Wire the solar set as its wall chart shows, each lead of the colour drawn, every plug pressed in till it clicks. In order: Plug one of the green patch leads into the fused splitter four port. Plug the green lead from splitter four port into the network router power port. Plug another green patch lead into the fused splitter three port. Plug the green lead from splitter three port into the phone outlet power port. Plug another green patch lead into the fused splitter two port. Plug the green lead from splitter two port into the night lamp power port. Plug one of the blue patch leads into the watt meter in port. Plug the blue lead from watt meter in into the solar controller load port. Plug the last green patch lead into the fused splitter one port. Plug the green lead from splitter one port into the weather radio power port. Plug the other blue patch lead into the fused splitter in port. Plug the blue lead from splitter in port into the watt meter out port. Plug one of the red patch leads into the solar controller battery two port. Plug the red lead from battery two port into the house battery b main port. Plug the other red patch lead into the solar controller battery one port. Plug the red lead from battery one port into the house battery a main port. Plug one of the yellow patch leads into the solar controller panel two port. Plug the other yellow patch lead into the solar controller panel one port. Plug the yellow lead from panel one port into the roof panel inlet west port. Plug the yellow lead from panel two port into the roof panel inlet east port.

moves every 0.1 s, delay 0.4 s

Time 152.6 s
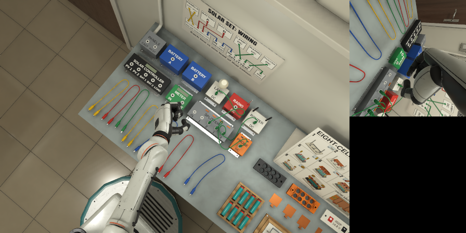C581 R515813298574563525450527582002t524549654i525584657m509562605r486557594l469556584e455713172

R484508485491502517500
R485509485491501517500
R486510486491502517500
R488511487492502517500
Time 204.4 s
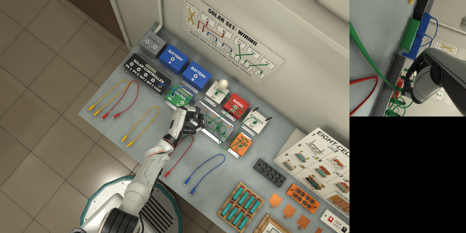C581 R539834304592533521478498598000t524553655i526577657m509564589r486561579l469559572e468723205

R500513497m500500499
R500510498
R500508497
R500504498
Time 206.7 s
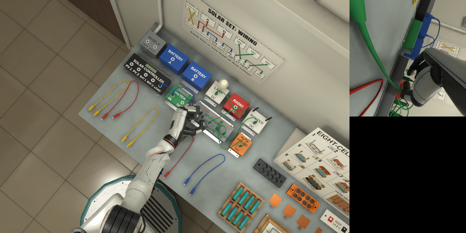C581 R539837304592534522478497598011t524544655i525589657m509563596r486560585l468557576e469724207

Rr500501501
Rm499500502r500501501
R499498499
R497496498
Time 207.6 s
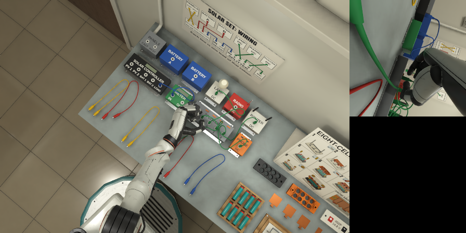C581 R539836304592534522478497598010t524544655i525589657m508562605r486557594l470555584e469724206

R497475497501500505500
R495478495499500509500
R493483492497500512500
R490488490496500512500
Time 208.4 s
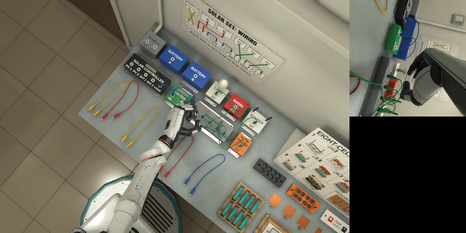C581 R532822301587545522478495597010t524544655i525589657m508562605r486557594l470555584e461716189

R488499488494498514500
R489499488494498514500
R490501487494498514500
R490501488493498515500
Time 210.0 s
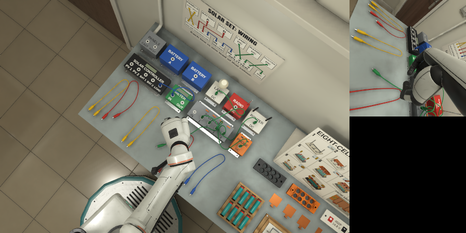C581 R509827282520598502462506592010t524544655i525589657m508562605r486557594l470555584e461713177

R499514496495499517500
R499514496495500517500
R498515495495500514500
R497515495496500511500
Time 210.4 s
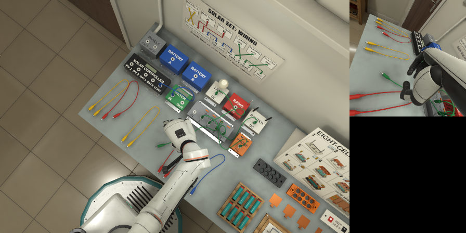C581 R505831279495600494458504591010t524544655i525589657m508562605r486557594l470555584e470716186

R497509497
R499503499499500502500
R499499499
hold
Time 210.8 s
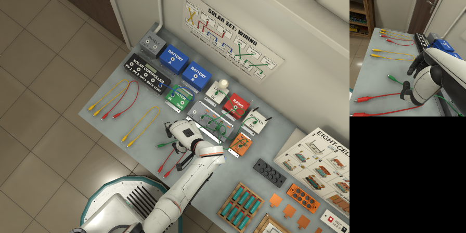C581 R503837277472595486456500590010t524544655i525589657m508562605r486557594l470555584e481722196

R499499499500501500500
R494501497500504500500
R487503494500507500500
R482506491501508499500
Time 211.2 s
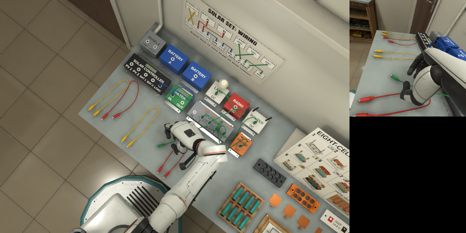C581 R502840277466593483456500590010t524544655i525589657m508562605r486557594l470555584e484725198

R480508490501509499500
R484512492500509500500
R490515495500508500500
R495515497
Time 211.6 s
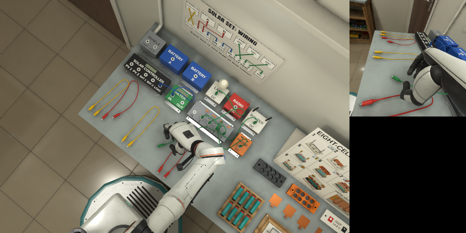C581 R500841276465592485461500592010t524544655i525589657m508562605r486557594l470555584e482723196

R498512498
R499508499
R500506499
hold
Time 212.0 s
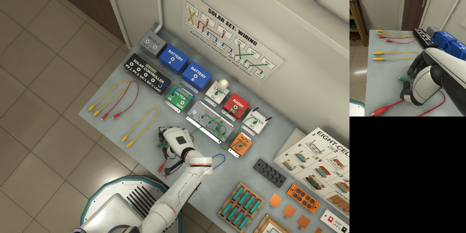C581 R493846273464593490473500596010t524544655i525589657m508562605r486557594l470555584e478720193

hold
hold
Rt500505500i500495500
hold
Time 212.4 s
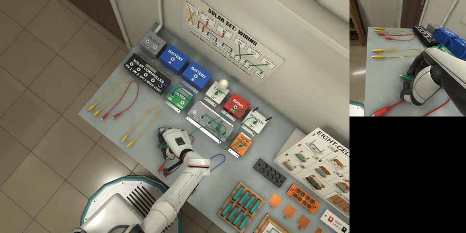C581 R492850273463593490474500597010t524544655i525589657m508562605r486557594l470555584e479721194

Ri501495500
Rt500502500i501495500
Rt500502500
Rt500503500i500495500
Rt499503500i500495500
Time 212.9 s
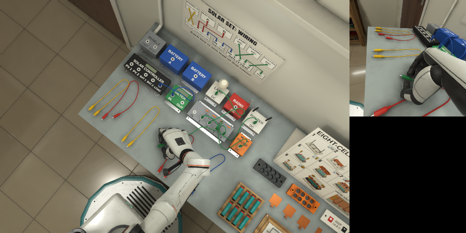C581 R492850273464593490474500597005t525548655i525586657m508562605r486557594l470555584e479721194

Rt499503500i500495500
Rt500501499i500498499
Rt501505497i501495496m500500496r500500496l501501497
Rt501509495i502491494l501501496
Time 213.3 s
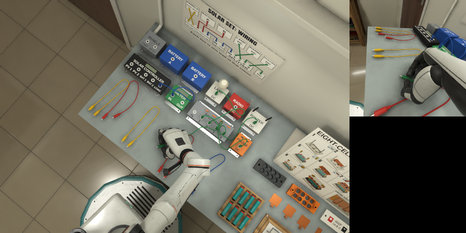C581 R492850273464593490474500597000t525551654i526581657m508562605r486557594l470555584e479721194

Rt501510496m500500495r500500496
Rt501507498i501494498m500500495r500500496l501501496
Rt500505499i500496499r500500496
Rt500504499m500500496r500501496l500501497
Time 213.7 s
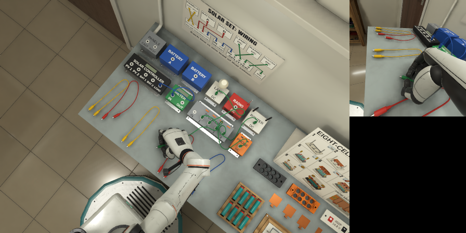C581 R492851273464593490474500597000t525552654i526579656m509562604r486557593l470556583e479721194

Rt501505498m500500496r500501496l500501497
R499496499501500498500t501507497i501494497m500500496r500501496l500501497
R498489498502500496500t501508497i501493497m500500496r499501496l500501497
R497480498503499492500t501506497i501494497m500501496l500501497
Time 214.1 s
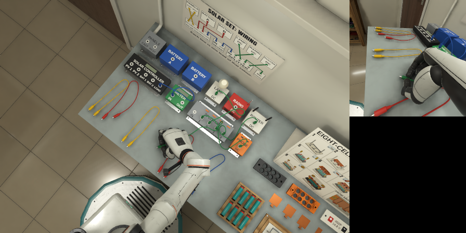C581 R492850273464593490474500597000t525552654i527578656m509562598r486557587l470557578e479721194

R498472498504497487500t501505498i501495498r499502498
R500468498505496484500t501506497i501494497m500501498
R504468499505497482500t501507496i501493496r500502499
R510471501505499482500t501508496i501492496r500502499
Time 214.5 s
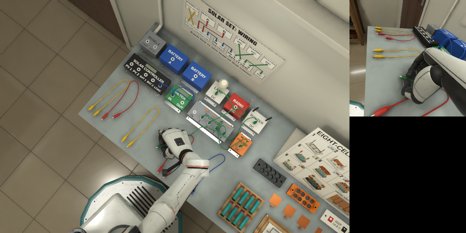C581 R492849273466594492474500597000t525553654i526578656m509562592r486558582l469558574e477720192

R517473503505500482500t501510495i502491495
R523476504505500482500
R527477505504501482500t501511495i502490495
R531479506504502481500
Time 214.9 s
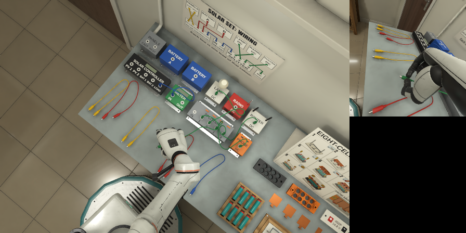C581 R494837272488599497470499596000t525553654i526578656m509564589r486560580l469559572e464714179

R534480508504503481500
R536481509504504481500
R538482510504504481500
R541482511505504481500
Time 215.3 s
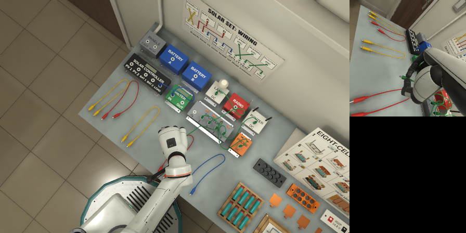C581 R505826275515599505471500596000t525553654i527578656m509564589r486561579l469559572e456712169

R543483512505504481500
R544485513504504481500
R546486516504503480500
R546488519504503481500
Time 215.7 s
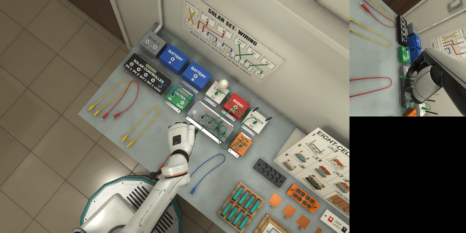C581 R521818279542591509477502597000t525553654i526578656m509564589r486561579l469559572e454712167

R544491521504502482500
R540494524504501483500
R535497527504500485500
R532502531504499485500
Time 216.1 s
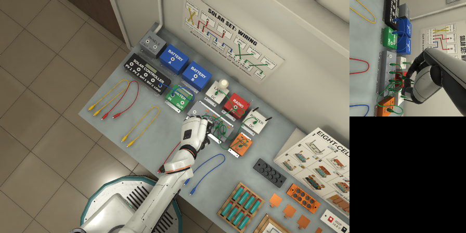C581 R542810286565575511482501598000t525553654i526578656m509564589r486561579l469559572e457713171

R529508533504498485500
R526514534504497486500
R523518531504496488500
R517523524503496490500
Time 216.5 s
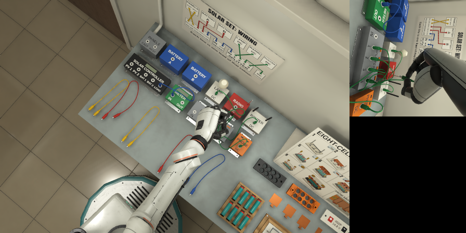C581 R561806296581558513485500599000t525553654i526578656m509564589r486561579l469559572e465715183

R510527513501497493500
R504528505500497496500
R502524501499498498500
R501516499t501509496i502491495
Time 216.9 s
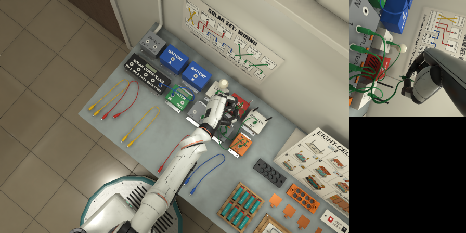C581 R573810311590541517482498598000t525553654i526578656m509564589r486561579l469559572e475722198

R500506499t500506498i501494498
R499502498t500505498i500495498
hold
hold
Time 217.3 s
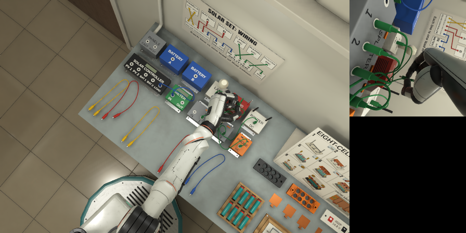C581 R576821315592535520479499598000t525553654i526578656m509564589r486561579l469559572e481727206

hold
R500505499502500501500
R499510499504500502500
R499510499503500502500i501495497
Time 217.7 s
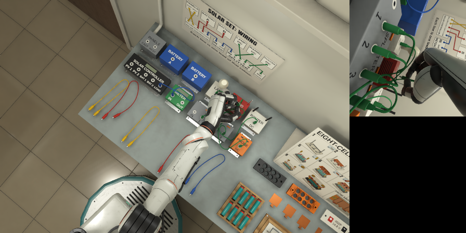C581 R576823315592535521478500598000t524553655i526577657m509564589r486561579l469559572e482728207

R500504499i501494497
R500503499i501495498
R500504499
R500504499
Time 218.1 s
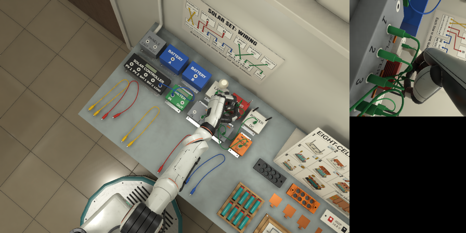C581 R576826315591536522478496598000t524553655i526577657m509564589r486561579l469559572e483729208

R500503499
Rt501506498i501494497
Rt501507497i501493496
Rt502508497i502492496
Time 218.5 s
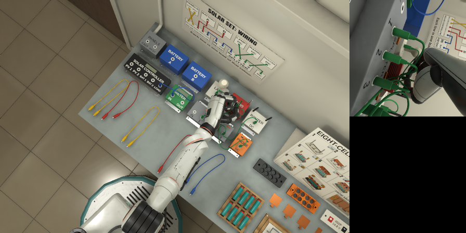C581 R576828315591536522478496598000t524553655i526578657m509564589r486561579l469559572e484730209

Rt502510496i502491495
Rt502513494i502488493m500500501l500500501
R500503498501500500500t503520490i503482489r500500501
R500504498502500501500t504522488i505479487
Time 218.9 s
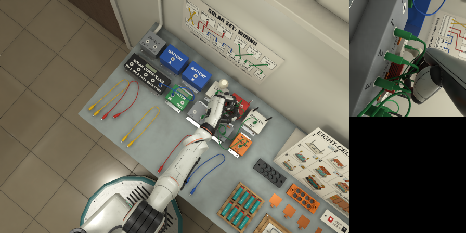C581 R576828316591536522478496598000t524553655i526577657m509564589r486561579l469559572e484730209

R499507497r500500499l501500500
R499511497t504522488m500500499
R499513497
R499513497
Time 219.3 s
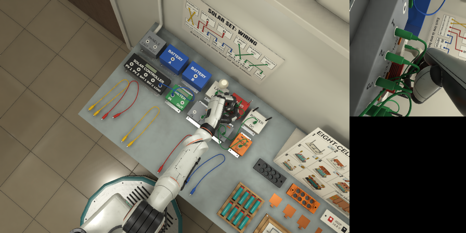C581 R576829315591536522478495597000t524553655i527577657m509564590r486561580l469559573e484730209

R500512498
hold
R499504499
R499500499
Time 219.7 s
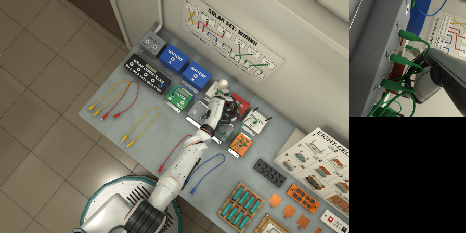C581 R576830315591536523478493597000t522554654i526578657m509563589r486561580l469559572e485731210

R499500500
hold
hold
Rt504520489i504481488m500500501r500500501l500500501
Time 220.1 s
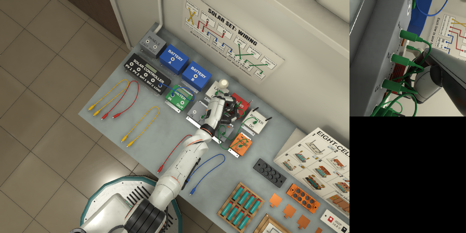C581 R576831315590537522478494597000t522554654i526578657m509563589r486561580l469559572e485731210

Rt503509495i502493494m500499507r500497504l501497503
Rt502496499i500506498m500498514r500495508l501499506
Rt501491500i498511500m500500509r500498507l501498507
R499501499t501490502i498512501m500500504r500499505
Rt501491501i498509501m500500503r500500503
Ri499505500m500500503r500500503l500500502
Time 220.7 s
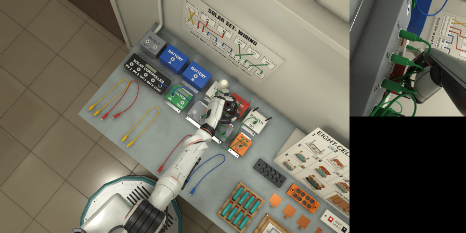C581 R576831315590536522478494597000t523554655i526577657m509563591r486560581l469558574e485731210

Ri499503500m500500503r500500503l500500502
Rm500500503r500500503l500500502
Rt501502500m500500502l501499503
Rt501507499i501495498m500500499r500501500l501500500
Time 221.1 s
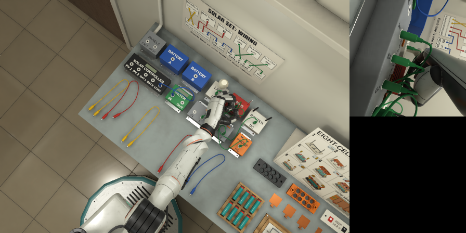C581 R576831315590537522478494597011t524544655i525590657m509562601r486557589l470556581e485731210

R499499499t501511497i502491496m500499495r500500496l501501496
R498497498t501512496i502489496l501501496
R496495498m500500495r500500496l501501496
R493492498m500500495r500500496l500501497
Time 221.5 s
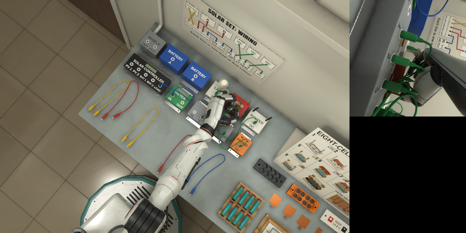C581 R576831315590537522478494597014t524542654i524593657m509562605r486557593l469556584e485731210

R490488498t500501501i500501502m500500496r500501496l500501497
R491481497t499489504i498508504m500500504r500500503l500499503
R494473497500500499500
R496466496497499499500l500499503
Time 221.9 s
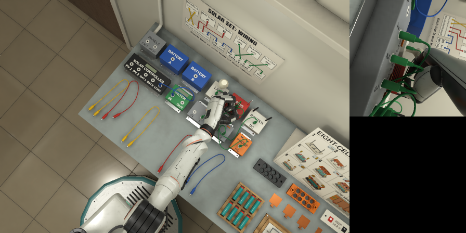C581 R575830315590537522478494597000t525554651i526582653m509561600r486557589l470557579e484731210

R495464493493498501500m500500503r499500503l500500502
R492467485490498503500m500500503r499500503l500500503
R488476475487498505500m500501503r500500503
R486485469486498506500
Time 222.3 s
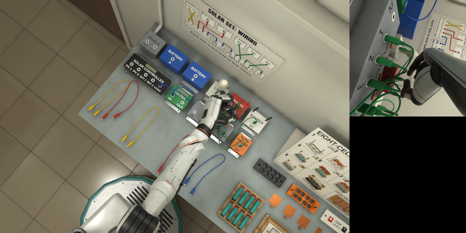C581 R572822314591536523478494597006t525547654i525588656m509561601r486557589l470556580e480727205

R486491466486498506500l501499501
R487497464485498507500
R487500464484497508500
R488501464485497509500
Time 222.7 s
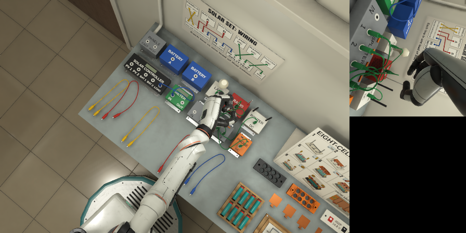C581 R568810308589542520475507596010t524544655i525589656m509561604r486557593l469556584e472719194

R488502464486497509500
R488503464485496510500
R488504465485496511500
R488505465485497512500
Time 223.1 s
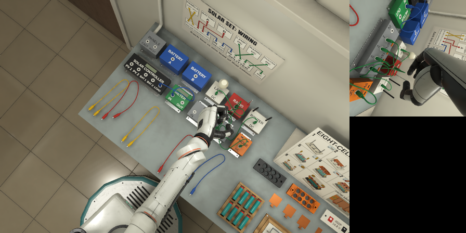C581 R561809293584553514469526591010t524544655i525589656m509562605r486557594l470555585e466715183

R488505466486497512500
R488506466486497513500
R489507467487497514500
R490508469487497515500
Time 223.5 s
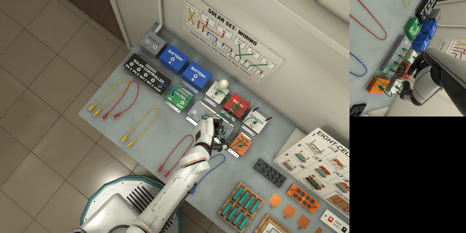C581 R555811278575565508458539582010t524544655i525589656m509562605r486557594l470555585e462713176

R490510470488498515500
R490511472489498516500
R491512473489499517500
R492513475490499518500
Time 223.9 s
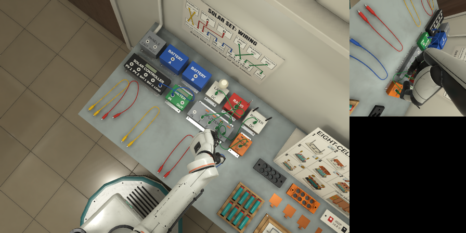C581 R548814264562578499445545570010t524544655i525589656m509562605r486557594l470555585e462713175

R493514476491500518500
R494515478492501518500
R495517480492501518500
R496519482493501519500
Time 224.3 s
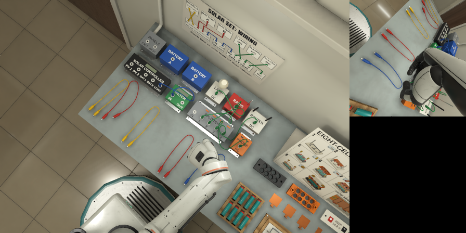C581 R543818251544589489431541560010t524544655i525589656m509562605r486557594l470555585e467714178

R497519485494502518500
R498521486495502518500
R499522487496502518500
R499523489496503517500
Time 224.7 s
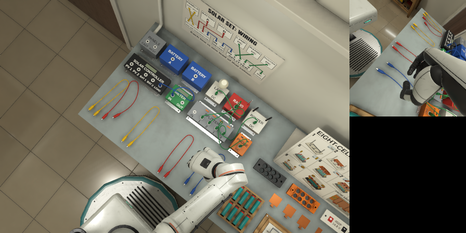C581 R538825241520596479421528555010t524544655i525589656m509562605r486557594l470555585e478718184

R498521490496503514500
R498516492497502510500
R499507496
hold
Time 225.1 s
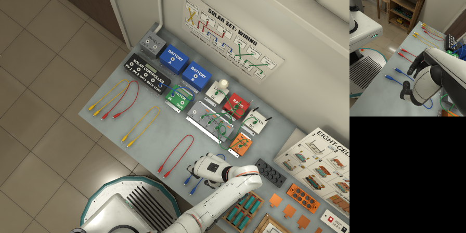C581 R536833235493596473417510555010t524544655i525589656m509562605r486557594l470555585e492725190

hold
R496501494
R492503488
R488503484
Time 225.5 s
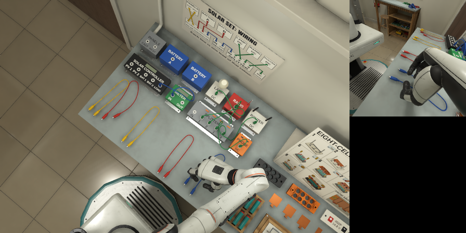C581 R535840232478593469418499557010t524544655i525589656m509562605r486557594l470555585e501732193

R487503482
R485505480
R485508479500499500500
R489511484
